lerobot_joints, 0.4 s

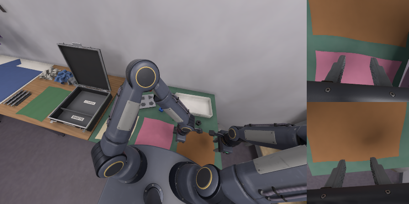R joints 17 18 -11 135 -40 22 -78, 279 -320 903, 0 0 -100, 100 -4 0, 45. L joints -36 55 19 112 -47 41 3, 281 -89 901, 0 0 -100, -100 -1 0, 46. Torso joints 573. Base. Head 14 54. Camera 43 16 1577, 57 14 -81, 24 -97 0
{"right_j1.pos": 17.2, "right_j2.pos": 18.0, "right_j3.pos": -10.6, "right_j4.pos": 135.5, "right_j5.pos": -40.5, "right_j6.pos": 22.5, "right_j7.pos": -77.7, "right_grip.pos": 41, "left_j1.pos": -35.6, "left_j2.pos": 55.3, "left_j3.pos": 19.1, "left_j4.pos": 112.1, "left_j5.pos": -47.2, "left_j6.pos": 41.1, "left_j7.pos": 2.5, "left_grip.pos": 42, "t1.pos": 572.8, "forward.pos": 0.0, "left.pos": 0.0, "turn_left.pos": 0.0, "pan.pos": 13.9, "tilt.pos": 54.3}

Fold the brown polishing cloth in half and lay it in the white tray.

{"right_j1.pos": 17.4, "right_j2.pos": 27.8, "right_j3.pos": -18.2, "right_j4.pos": 134.6, "right_j5.pos": -49.0, "right_j6.pos": 11.3, "right_j7.pos": -74.6, "right_grip.pos": 41, "left_j1.pos": -39.2, "left_j2.pos": 64.0, "left_j3.pos": 16.2, "left_j4.pos": 107.1, "left_j5.pos": -49.9, "left_j6.pos": 37.6, "left_j7.pos": 5.3, "left_grip.pos": 42, "t1.pos": 572.8, "forward.pos": 0.1, "left.pos": 0.0, "turn_left.pos": 0.0, "pan.pos": 14.0, "tilt.pos": 54.2}
